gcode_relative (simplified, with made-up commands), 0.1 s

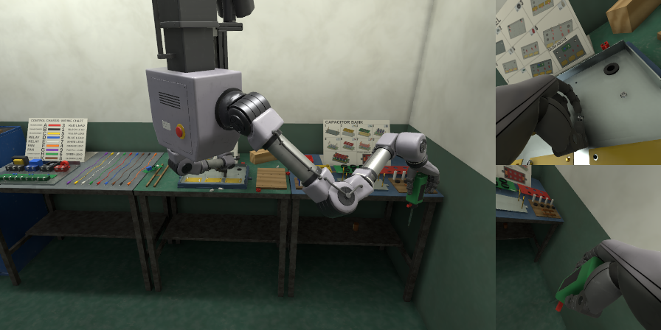R 554 -532 1063, 0 0 -100, 98 -21 0, 35, tips 16 21 124, 23 71 126, 5 71 125, -13 69 121, -32 65 109. L 469 467 802, 3 3 -100, -49 -87 -4, 6, tips 15 -32 108, 22 -61 110, 5 -44 74, -11 -40 66, -27 -38 59. Base. Camera -552 -862 1599, 62 68 -40, 74 -68 -1

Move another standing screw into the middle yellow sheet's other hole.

T1 G91 G1 X0.0 Y0.0 Z0.0 A0.0 B0.0 C0.0 S20.5
T2 G91 G1 X0.0 Y0.0 Z0.0 A0.0 B0.0 C0.0 S0.3
T2 M100 (index) 0.8 2.0 0.3
